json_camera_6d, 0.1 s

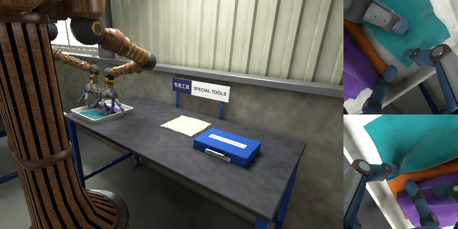R -474 -16 1561, -9 99 13, 35 -9 93, 25, tips 0 -22 179, 147 0 157, 0 23 178, -146 0 157. L -630 -65 1670, -12 98 14, -44 7 -89, 26, tips 0 23 179, 145 0 158, 0 -23 179, -146 0 158. Base. Camera 579, 1 -93 -36
{"right": {"position": [-0.474, -0.016, 1.561], "rotation": [-0.931, -0.136, 0.339, 0.353, -0.092, 0.931], "gripper": 0.025, "thumb": [0.000, -0.022, 0.179], "index": [0.147, 0.000, 0.157], "middle": [0.000, 0.023, 0.178], "ring": [-0.146, 0.000, 0.157]}, "left": {"position": [-0.630, -0.065, 1.670], "rotation": [0.888, 0.174, -0.425, -0.442, 0.074, -0.894], "gripper": 0.026, "thumb": [0.000, 0.023, 0.179], "index": [0.145, 0.000, 0.158], "middle": [0.000, -0.023, 0.179], "ring": [-0.146, 0.000, 0.158]}, "base": [0.000, 0.000, 0.000]}

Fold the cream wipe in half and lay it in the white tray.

{"right": {"position": [-0.472, -0.017, 1.562], "rotation": [-0.931, -0.135, 0.340, 0.353, -0.092, 0.931], "gripper": 0.024, "thumb": [0.000, -0.022, 0.179], "index": [0.146, 0.000, 0.158], "middle": [0.000, 0.022, 0.178], "ring": [-0.146, 0.000, 0.158]}, "left": {"position": [-0.630, -0.067, 1.672], "rotation": [0.888, 0.174, -0.425, -0.442, 0.074, -0.894], "gripper": 0.025, "thumb": [0.000, 0.022, 0.179], "index": [0.145, 0.000, 0.158], "middle": [0.000, -0.023, 0.179], "ring": [-0.146, 0.000, 0.157]}, "base": [0.000, 0.000, 0.000]}
